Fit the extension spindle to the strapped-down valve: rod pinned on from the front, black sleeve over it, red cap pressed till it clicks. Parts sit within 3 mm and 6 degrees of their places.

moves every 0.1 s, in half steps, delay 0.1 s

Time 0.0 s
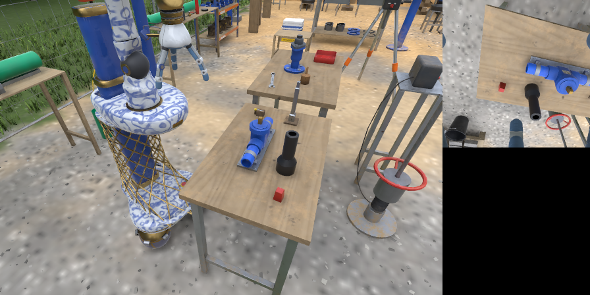C540 R468573431499600500565500576142t500418647i571541647m429541647e413503489

hold
B502502505
B507506519
B513512537
B518518551
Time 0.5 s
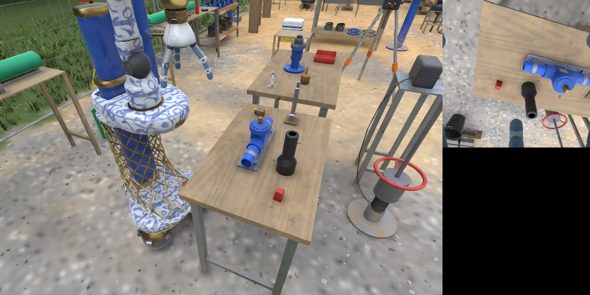C540 R476573435500600501560500580142t500418647i571541647m429541647e418503490

B520521559
B520521560
B518519554
B515514542
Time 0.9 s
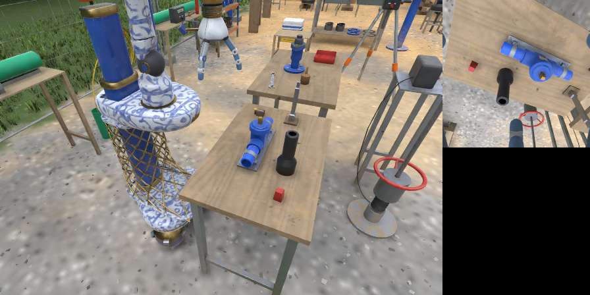C540 R499573451499600500545500589142t500418647i571541647m429541647e432503494

B509508525
hold
hold
hold
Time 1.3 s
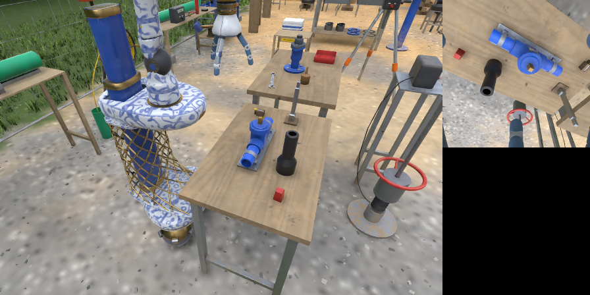C540 R504573455499600500541500591142t500418647i571541647m429541647e435503496

hold
hold
hold
R521510515t500504500i496498500m504498500
R544522535t500510500i492495500m508495500
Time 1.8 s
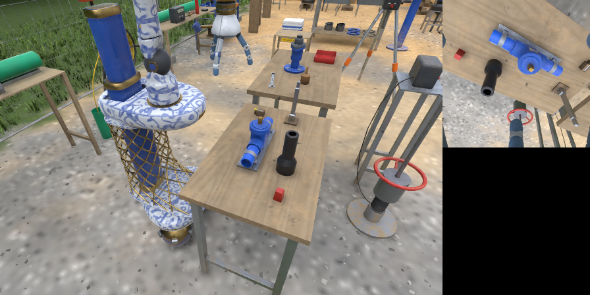C540 R505574456499600500541500591142t500418647i571541647m429541647e436503496

R563530550t500512500i490494500m510494500
R573536558t500510500i491495500m509495500
R576538563t500507500i491495500m509495500
R578538563t500505500i491495500m509495500
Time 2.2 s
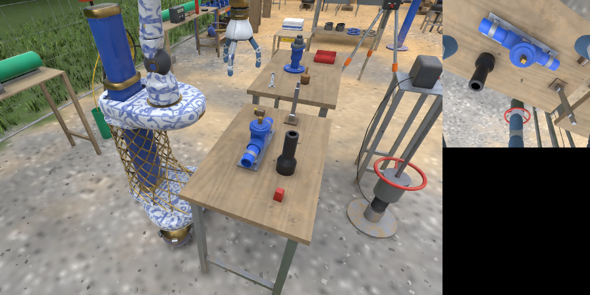C540 R519581467499600500541501591120t500432647i559534647m441534647e447504495

R580538563t500505500i491495500m509495500
R580540563502502498500t500506500i491495500m509495500
R578540563t500507500i491495500m509495500
R578538563t500508500i491495500m509495500
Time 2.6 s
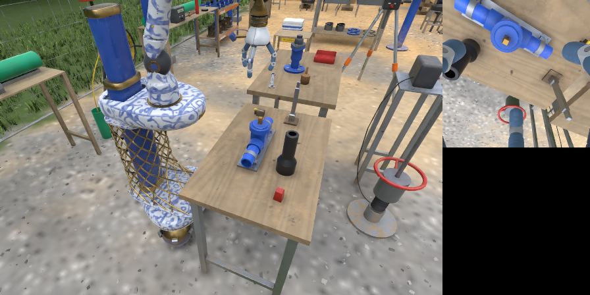C540 R536589481498600500542501591099t500439647i548528647m452528647e463507496

R578538563t500508500i490494500m510494500
R580540563t500508500i490494500m510494500
R578540563t500508500i490494500m510494500
R578540563500500496500t500508500i489494500m511494500
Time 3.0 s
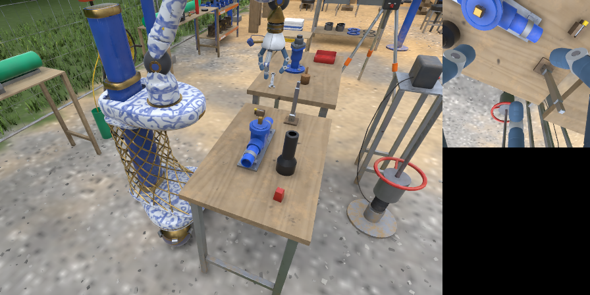C540 R554598495498600500542501591075t500449647i537521647m463521647e479515499

R579540561t500511500i490494500m510494500
R579542561t500512499i495497499m505497499
R577542561t500513499i496498499m504498499
R576542563t500503499
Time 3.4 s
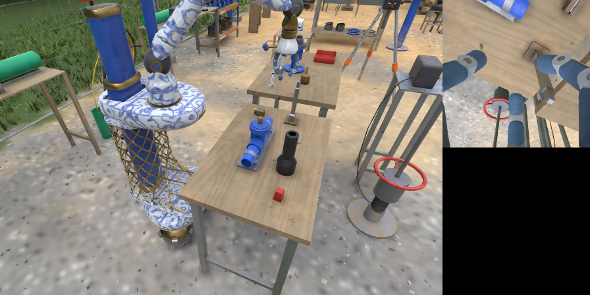C540 R569606507499600500542501591053t500460647i527516647m473516647e491524503

R576544563t500506498i488493496m512493496
R573544558t500501500i499499500m501499500
R559536548t500503501
R544526533t500502501
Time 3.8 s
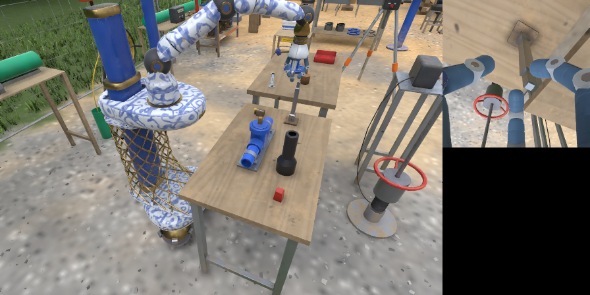C540 R586615521499600500542501591037t500468645i520512645m480512645e506543509

R523514517i501501501m499501501
Rt500509497i488493495m512493495
Rt500501500i501500500m499501500
Rt500500501i503502501m497502501
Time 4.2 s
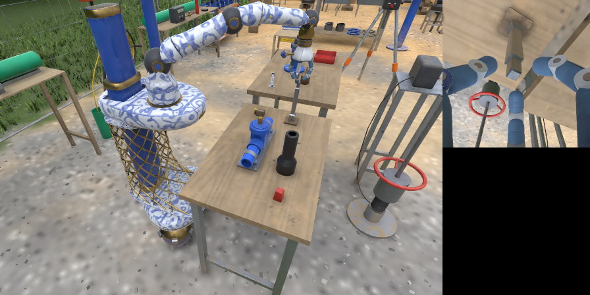C540 R591619525500600500542500591031t500473645i519511644m481511644e512553512

R502502500t500499502i502501503m498501503
R506518498t500503501i498499501m502499501
R508536494t500505500i496498500m504498500
R506550494500498500500t500506500i495497500m505497500
